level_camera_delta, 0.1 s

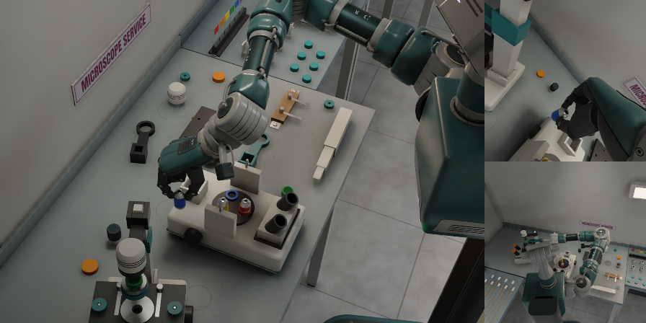R -68 1025 857, -1 100 -1, -100 -1 7, 7, tips 15 32 124, 15 63 125, 6 45 63, -10 42 56, -22 42 51. Base. Camera 1186, 4 73 68, 100 -5 0

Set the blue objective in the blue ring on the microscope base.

R542479527501493499493t501515495i502485495m500500500r500500500l500500500 B500500500
